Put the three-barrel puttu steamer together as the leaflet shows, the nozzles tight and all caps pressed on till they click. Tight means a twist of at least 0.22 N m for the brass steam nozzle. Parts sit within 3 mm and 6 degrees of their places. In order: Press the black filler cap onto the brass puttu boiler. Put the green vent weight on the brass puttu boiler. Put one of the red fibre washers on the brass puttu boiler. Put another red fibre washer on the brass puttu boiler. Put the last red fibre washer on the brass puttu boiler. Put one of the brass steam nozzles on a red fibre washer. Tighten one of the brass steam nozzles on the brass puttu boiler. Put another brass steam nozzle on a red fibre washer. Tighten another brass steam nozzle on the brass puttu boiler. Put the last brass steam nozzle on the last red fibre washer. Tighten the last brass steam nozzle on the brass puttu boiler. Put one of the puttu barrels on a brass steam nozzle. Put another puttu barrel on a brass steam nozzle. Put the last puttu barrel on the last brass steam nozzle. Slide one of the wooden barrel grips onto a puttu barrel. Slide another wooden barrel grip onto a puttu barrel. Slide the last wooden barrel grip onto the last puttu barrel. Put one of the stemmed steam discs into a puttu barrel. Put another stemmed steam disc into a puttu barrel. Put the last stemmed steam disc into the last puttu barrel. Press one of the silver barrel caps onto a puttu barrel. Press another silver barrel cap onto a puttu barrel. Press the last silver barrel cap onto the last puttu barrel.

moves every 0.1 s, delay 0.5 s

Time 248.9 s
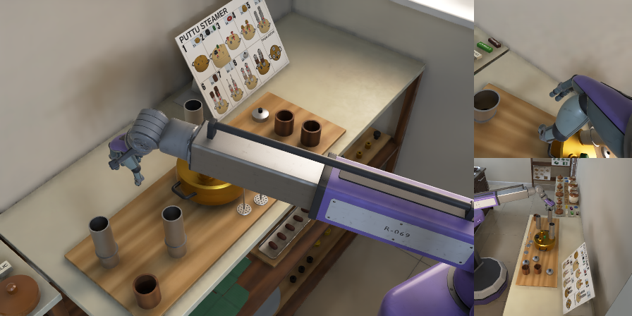C546 R432733460500600500432500573060t515510622i524585623m506586623r492531578l482532570e478685434

R489510480
R493508487
R496507493
R499505497
R500503499
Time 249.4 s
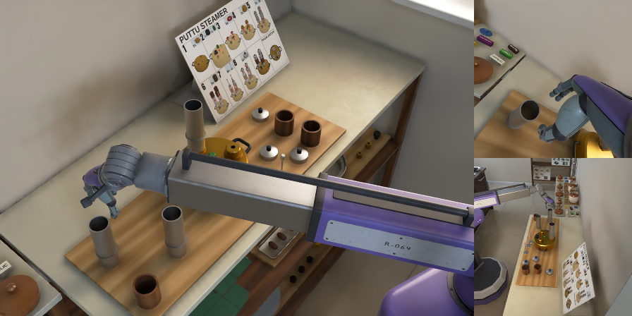C546 R422739444500600500431500573060t515510622i524585623m506586623r492531578l482532570e470690422

hold
hold
hold
hold
hold
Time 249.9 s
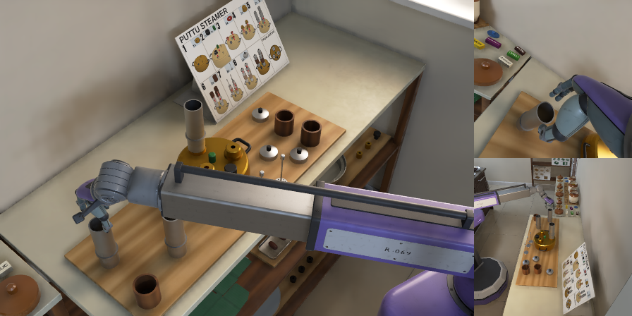C546 R419744439500600500431500572060t515510622i524585623m506586623r492531578l482532570e466694417

R502502500
R502506500
R501512500
R501515500
R501514500
R501509500t500501500i500497500m501498500
R501505500t500505500i500493500m501495500
Rt500508500i500490500m500491500
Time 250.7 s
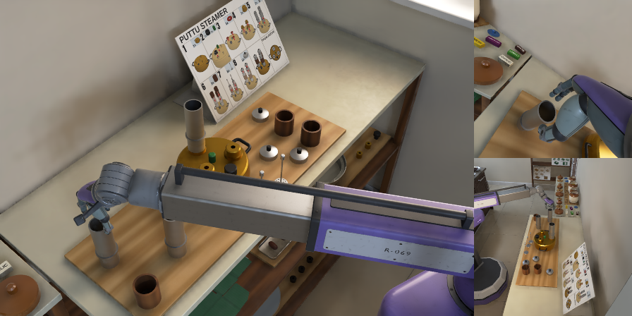C546 R419746439500600500431500572060t515510622i524585623m506586623r492531578l482532570e466695417

R502500500t500511500i500489500m500490500
Ri500495500m500494500
Rt500494500i499501500m500494500
R501499500t500502499i499496500m500496499r500500499
Rt501511497i499492499m500493497r500499496l501499497
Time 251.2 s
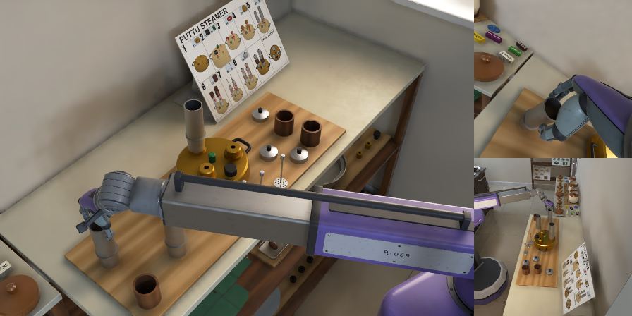C546 R419751439500600500431500572054t515512622i524580623m507583623r492531578l482532570e466701417

Rt502522495i499489498m500492497
Rt501520496r500499496l502499496
R501498500t501521495i499488498m499489497r500499496l502500496
R501497500r500499496l502500496
R502493501t502521495r500499496l501499496
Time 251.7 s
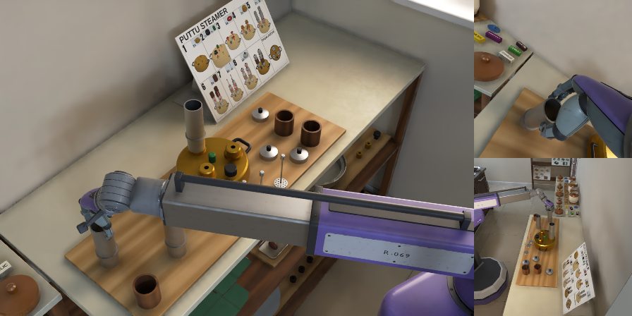C546 R419751439500600500431500572044t515515622i524574623m506574623r492531578l482532570e467701417

R504488503r500499496l500499496
R512482509
R522477517m500489498r500499496l500500498
R532473526r500499496l501501498
R538472532
R542472535r500500497l500501498
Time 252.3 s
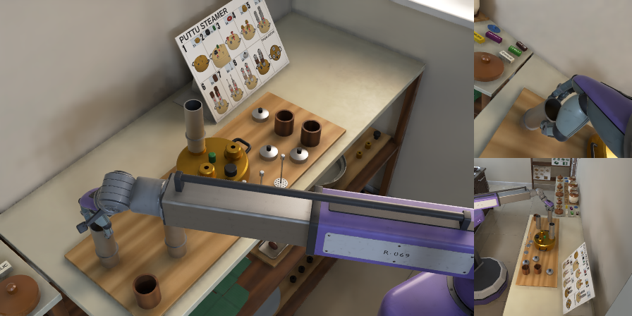C546 R419750439500600500431500572041t515517622i524573623m506574622r492529571l484530562e467699417

R543472535
R543473535
R543473536501500499500r500501498
R543474536
R543474536
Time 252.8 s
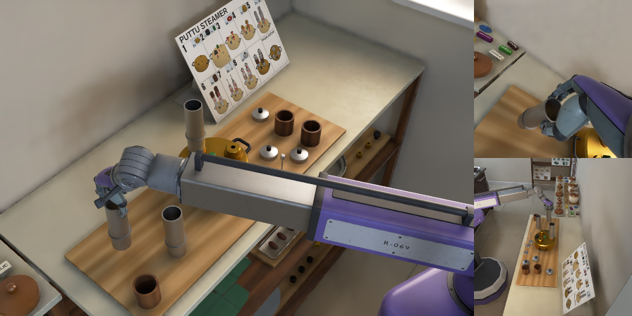C546 R430740449499600500431500572041t515517622i524573623m506574623r492528567l484531558e477692425

R543475536
R542477534
R539480532
R536484530
R532488527
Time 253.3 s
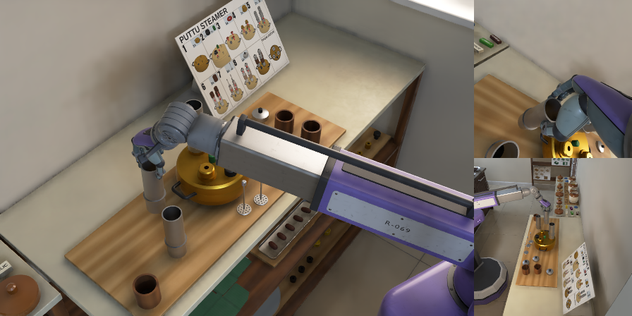C546 R450728467500600500430500572041t515517622i524573623m506574623r492529565l483531556e496681440

R528492523
R522499517
R515505511
R508508505
R504506502
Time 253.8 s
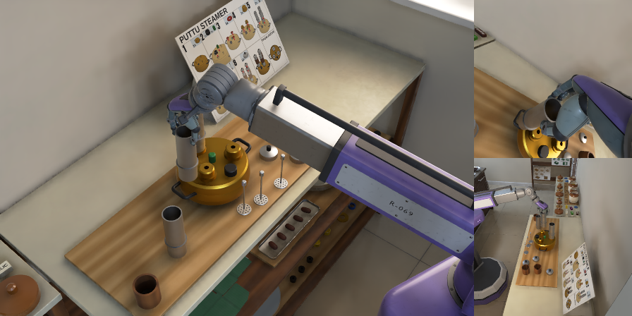C546 R470718484500600500430500572041t515517622i524573623m506574623r492529565l483531556e513673453

R502503500
hold
hold
hold
hold
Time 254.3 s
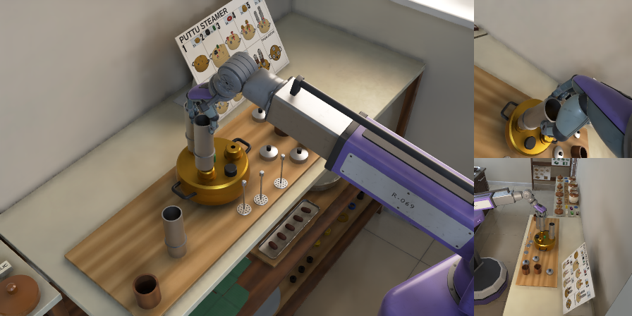C546 R479718492500600500431500572041t515517622i524573623m506574623r492529565l483531556e521673460

hold
R500499500500500499500
R499500501500500498500
R499502501501500498500
R500504500
R501505500500500499500
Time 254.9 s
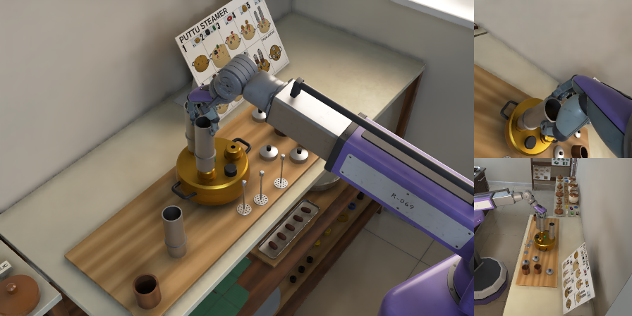C546 R479719492500600501431500572041t515517622i524573623m506574623r492529565l483531556e521674460

R502506500
R502509500
R502511499
R501510500
R501508500
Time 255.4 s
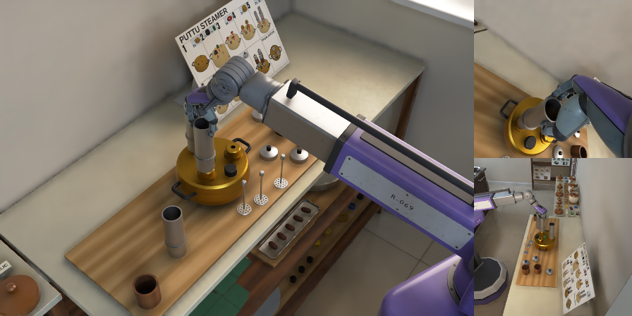C546 R478721492502600501431501572041t515517622i524573623m506574623r492529565l483531556e519675460

hold
hold
hold
Rt502511498i499494499m500494498
Rt501500500i500499500m500499500r500500501
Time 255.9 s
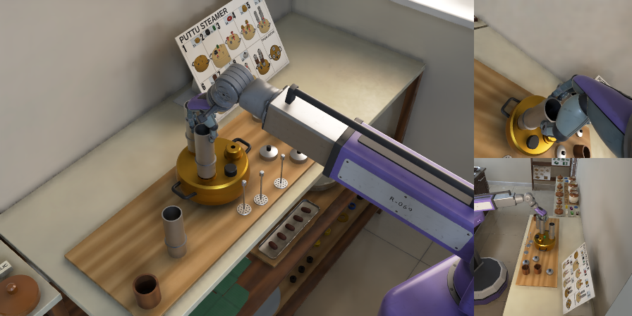C546 R478726492503600501431502572041t515517622i524573623m506574623r492529565l483531556e519680460

Rt500499500i500501500m500501500r500500501
Rm500501500r500500499
Rt499500500i500501500m500501500r500500499
Rt499499500i500501500m500501500
Rt499495500i500505500m500505500r500500501l500500501
Rt500491499i500510500m500510499r500500503l500500502
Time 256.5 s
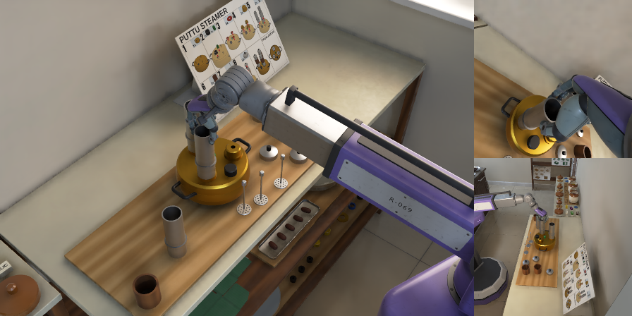C546 R478727492503600501431502572045t516515622i524574623m506575623r492529565l483531556e519680460

Rt500494500r499502509l499500507
Rt500499500l499500510
R501495500r499502508l499501507
R502490500t500502500r500501505l500501506
R500482496l500501505
R497475489
R492479476
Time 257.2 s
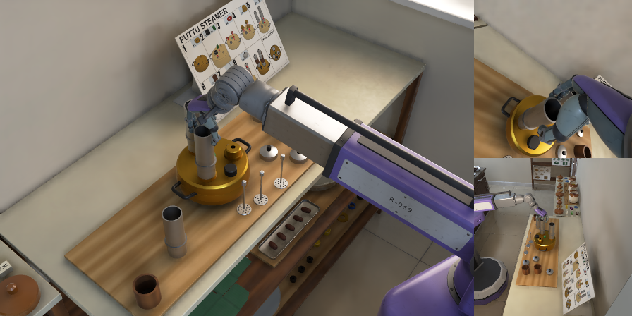C546 R478727492503600501431502572061t515507622i524583623m507584623r492529569l483531559e519680460

R486494460500500501500
R481509449
R480518447
R481522449499500501500
R483524452499500502500
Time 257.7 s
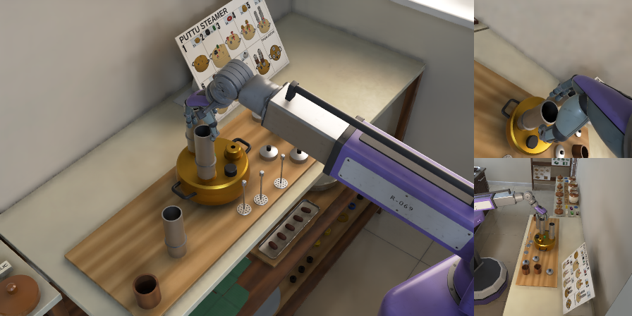C546 R477720489503600501431501572060t515510622i524585623m507586622r492531578l482532570e518673456

R484524456
R486525461
R488524467499500501500
R492523475
R495520484
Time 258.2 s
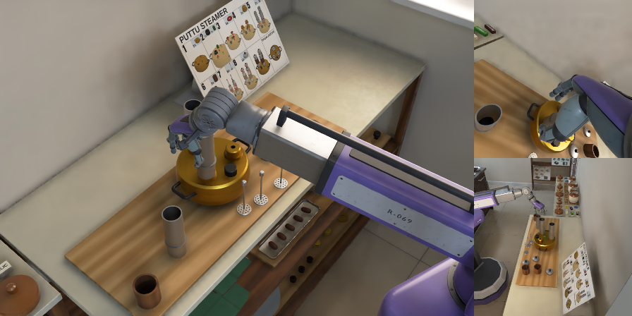C546 R469725468502600501431501572060t515510622i524585623m507586622r492531578l482532570e512679439

R497517491
R499513495
R501508498
R501504500
hold
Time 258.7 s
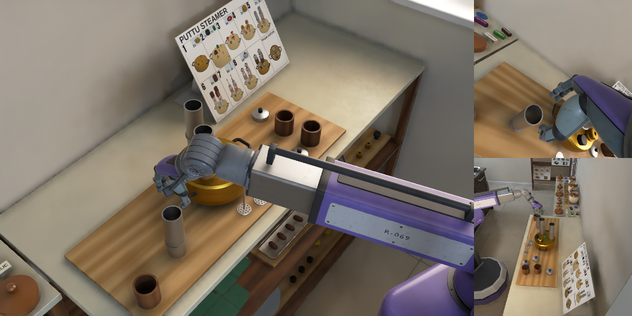C546 R462739449500600500431500572060t515510622i524585623m507586622r492531578l482532570e507691423

hold
hold
hold
hold
R502502500
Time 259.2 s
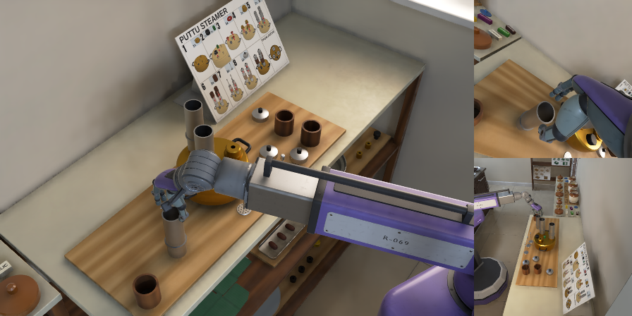C546 R461744447500600500431500572060t515510622i524585623m507586622r492531578l482532570e507695422

R502506500
R501512501
R501515501
R501514500
R501509500t500501500i499497500m500498500
R501505500t500505500i499493500m500495500
R501502500t500508500i500490500m500492500
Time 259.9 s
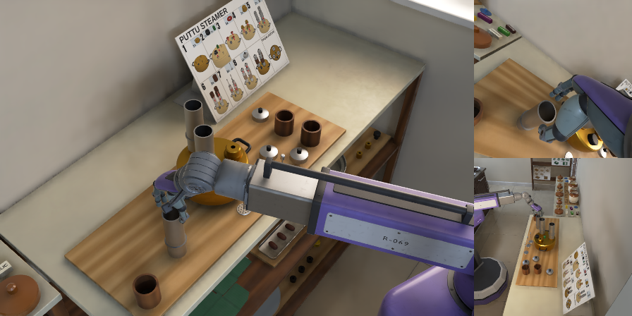C546 R461746447500600500431500572060t515510622i524585623m507586622r492531578l482532570e507697422

Rt500510500i500489500m500490500
Rt500508500i500495500m500490500
Rt500497500i500501500m500496500
Rt501499500i500497500m500499500
Rt501509498i499493499m500496499r500499497l501500498
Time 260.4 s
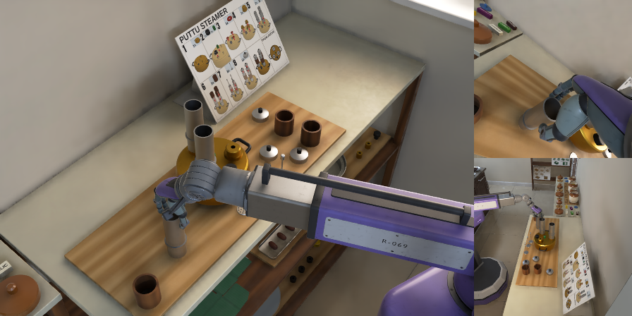C546 R461751447500600500431500572051t515514622i524578623m506581623r492531578l482532570e507701422

Rt501519496i499489499m500493498r500499496l502499496
Rt501520495m499492497r500499496
Rt501521495i499486498m499489497r500499496l502499496
R501498500t502521495m500488497r500499496l501499496
R502493500r500499496l501499496
R502486500r500499496l501499496
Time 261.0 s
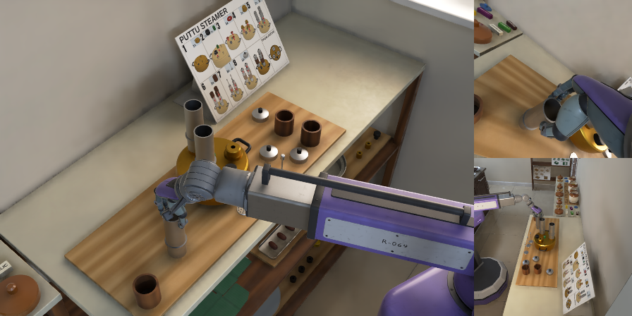C546 R461751447500600500431500572044t515516622i524574623m506575623r492531577l482532570e507701422

R504475501r500499496
R508463503r500499496l500500498
R517454506r500499496
R527451510
R537456514r500500497l500501499
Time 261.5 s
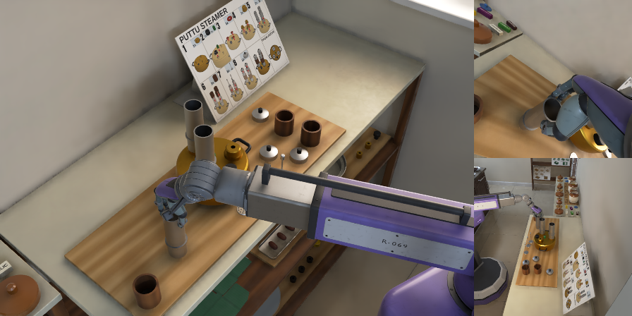C546 R461750447500600500431500572041t515517622i525573623m507574623r492529571l484530562e507699422

R545462519500501500500
R549470524500502500500
R550477528500502500500r500501497l501501499
R547483535500502500500
R544488542500502499500
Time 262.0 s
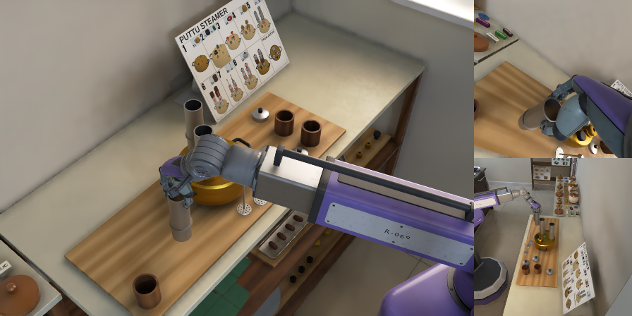C546 R467733449500600500431500572041t515517622i525573623m507574623r492528567l483530559e513686424

R535491549500503499500
R525494554
R515496558500502500500
R507497558501502500500
R501497554501502500500
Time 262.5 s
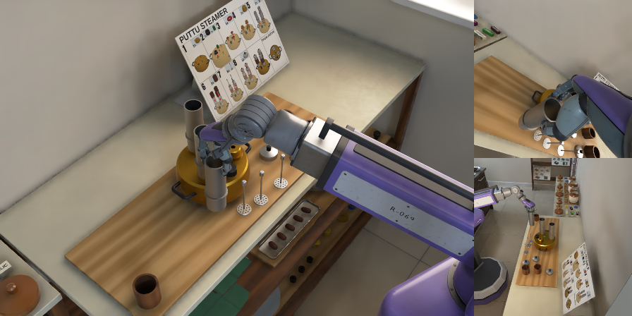C546 R491719464499600500433500574041t515517622i525573623m507574623r492529564l483531556e536674436

R497498550501502500500
R495499544
R495500537
R496502527501501500500
R498504519
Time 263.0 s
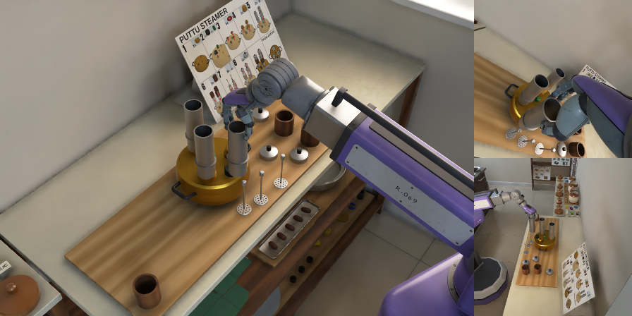C546 R499717491500600499435500576041t515517622i525573623m507574623r493529564l483531556e539672459

R499505511
R500504504
R501502500
hold
hold
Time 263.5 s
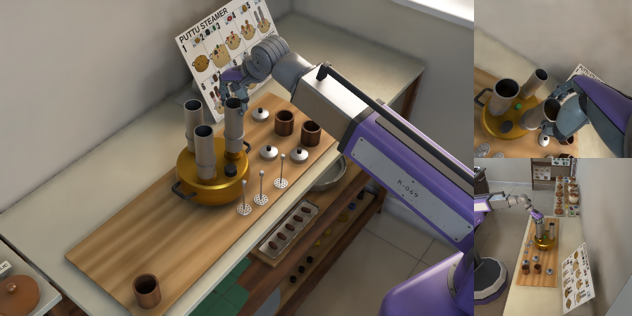C546 R497717508500600500436500577041t515517622i525573623m507574623r493529564l483531556e535672472

hold
hold
hold
R501500501
R500503501499500499500
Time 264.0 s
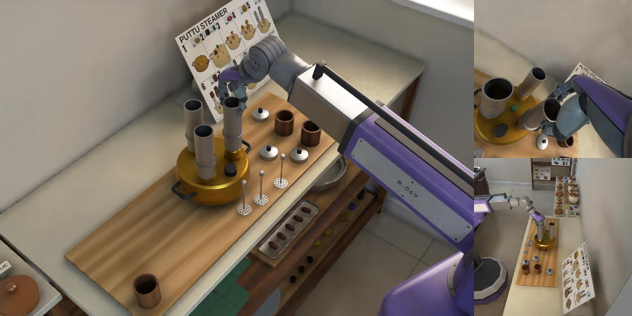C546 R496719511500600500437500578041t515517622i525573623m507574623r493529564l483531556e534674475

R500505501
R501506500
R502508500t503522494i497486497
R502511500
R502511500
R501509499
R501504499
hold
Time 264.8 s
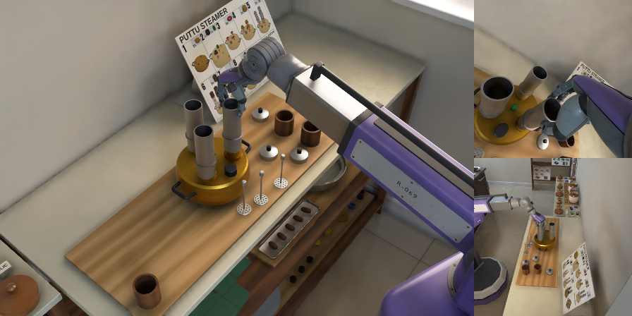C546 R496722512501600499437501578041t515517622i525573623m507574623r493529564l483531556e533676475

R502499500
hold
Rt502522495i499487498m500490497
Rt501511498i499493499m500495499
Rt499500500i499500500m499500500r500500501
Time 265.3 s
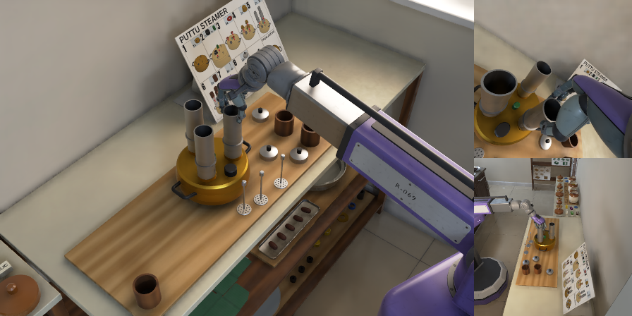C546 R496727511501600499437501578041t516516622i523572623m506573623r493529564l483531556e533680475

Rt500499500i499500500m500501500r500500501
Ri500501500r500500499
Rt500499500m501501500r500500499
Ri500501500m500501500
Rt500495500i500505500m500505500r500500501l500500501
Rt500493500i500512500m500510500r499500503l499500502
Ri500510500m500509500r499501509l499500509
Rt499499500l499501510
R501498500r499501506l500500506
R501496500m500501500r499502504l500501502
R502492500t500501500r500501503l500501502
R502487499r500501503
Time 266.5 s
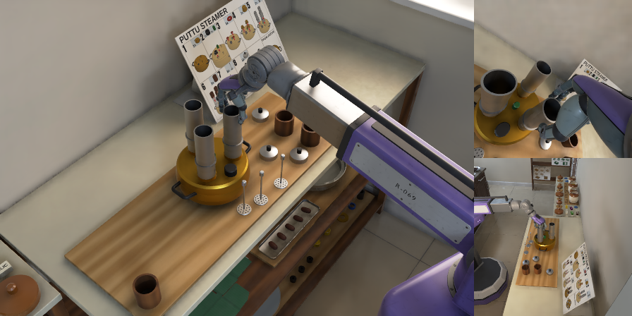C546 R496727512501600499437501578058t516509622i524583623m507582623r492529567l483531558e534680475

R502482500l500500505
R501482500l500500504
R502487500
R501492499
hold
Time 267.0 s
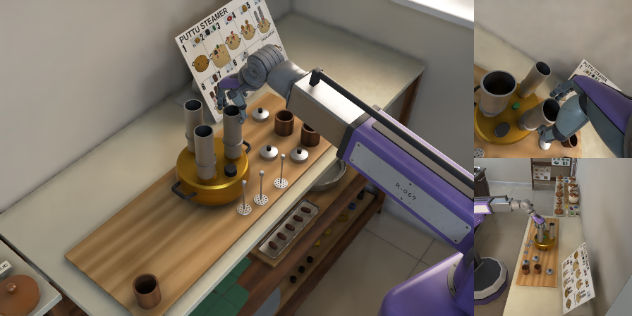C546 R496725512501600499437501578061t515509622i524586623m506585623r491531576l482532567e534678475

hold
R502499500
hold
hold
hold
